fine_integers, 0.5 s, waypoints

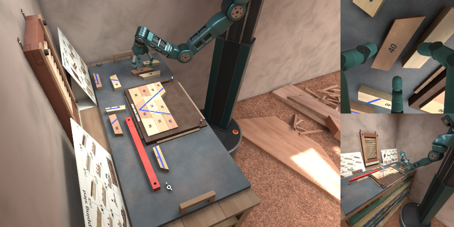R 345 -420 92, 0 0 -100, 59 81 0, 70, tips 0 -43 153, 37 21 152, -37 22 153. Base. Camera 1260 320 872, -60 -35 -72, -51 86 1
34461,-42038,9222,-9732,-29840,40,6960,0,-4333,15266,3717,2146,15242,-3729,2153,15250,0,0,0

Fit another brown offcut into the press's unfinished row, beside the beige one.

34278,-42441,4778,-9690,-29852,-2,6989,0,-4312,15269,3694,2138,15247,-3765,2158,15255,2,0,-3
